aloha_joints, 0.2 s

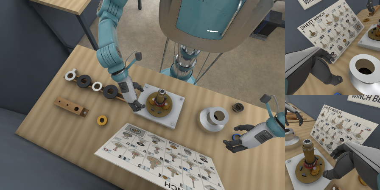R joints 30 32 -33 100 58 -68 19, 460 -125 146, -25 37 -90, 91 40 -9, 55, tips 15 12 125, 22 82 126, 5 82 126. L joints 23 51 -31 101 60 -53 10, 463 268 118, -8 -20 -98, -94 34 0, 58, tips 15 -11 124, 21 -84 126, 4 -84 126. Torso joints 437. Base. Camera 643 -20 725, -32 -17 -93, -39 92 -4
[0.393, 0.893, -0.547, 1.760, 1.041, -0.928, 0.172, 0.60, 0.015, -0.011, 0.124, 0.021, -0.084, 0.126, 0.004, -0.084, 0.126, 0.524, 0.567, -0.576, 1.737, 1.006, -1.178, 0.331, 0.57, 0.015, 0.012, 0.125, 0.022, 0.082, 0.126, 0.005, 0.082, 0.126, 0.437, 0.000, 0.000, 0.000]

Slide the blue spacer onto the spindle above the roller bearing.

[0.285, 0.963, -0.518, 1.704, 1.139, -0.800, 0.041, 0.57, 0.015, -0.013, 0.124, 0.021, -0.083, 0.126, 0.004, -0.084, 0.126, 0.613, 0.538, -0.602, 1.535, 1.117, -1.230, 0.179, 0.57, 0.015, 0.011, 0.125, 0.022, 0.082, 0.126, 0.005, 0.082, 0.126, 0.437, 0.000, 0.000, 0.000]
